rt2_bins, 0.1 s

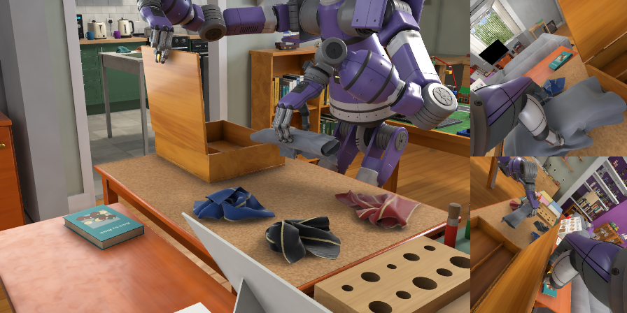R 626 -113 1113, 14 0 -99, 0 100 0, 7, tips 16 31 124, 15 61 125, 7 45 63, -10 43 55. L 442 231 938, 0 0 -100, -100 3 0, 60, tips 17 2 124, 21 -74 125, 4 -72 126, -13 -70 122. Base. Camera 1199 1093 1239, -54 -79 -30, -83 56 -1

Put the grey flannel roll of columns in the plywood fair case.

0 130 128 128 128 129 128 255 128 128 128 128 128 128 128 128 128 128 128 128 128 128 128 128 128 128 135 128 128 128 128 128 128 128 128 128 128 128 128 128 128 128
